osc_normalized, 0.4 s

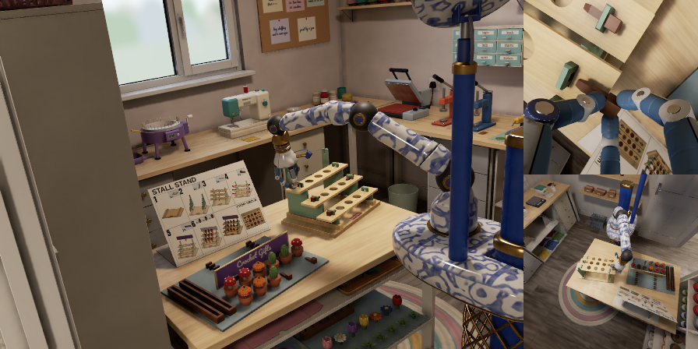R 615 222 995, 4 -20 -98, -24 95 -20, 14, tips 0 -14 145, 14 7 146, -14 7 146. Base. Camera -791 1256 1661, 79 -51 -33, -57 -82 -10

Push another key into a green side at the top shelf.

[0.006, -0.003, -0.006, 0.002, -0.011, -0.002, 1.00, 0.000, 0.000, 0.000, 0.000, 0.000, 0.000, 0.000, 0.000, 0.000, 0.000, 0.000, 0.000]
